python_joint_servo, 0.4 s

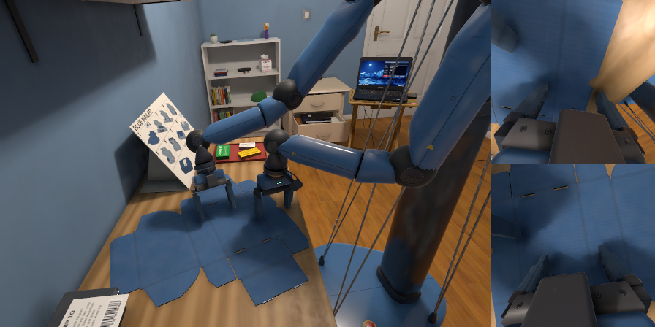R joints -9 35 43 30 -84 -102, 584 -24 29, -14 48 -86, 96 28 0, 94. L joints -35 4 94 -4 -95 -39, 412 1 24, 8 3 -100, -95 -29 -8, 94. Torso joints 694. Base. Camera 549 636 565, -9 -86 -50, -99 14 -7
right.servo_j([-0.157, 0.614, 0.752, 0.525, -1.459, -1.788])
right.gripper.move(0.094)
left.servo_j([-0.613, 0.077, 1.633, -0.070, -1.663, -0.676])
left.gripper.move(0.094)
torso.move(0.694)
base.move(0.000, 0.000, 0.000)

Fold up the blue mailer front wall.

right.servo_j([-0.157, 0.620, 0.722, 0.524, -1.437, -1.797])
left.servo_j([-0.611, 0.080, 1.617, -0.069, -1.649, -0.674])
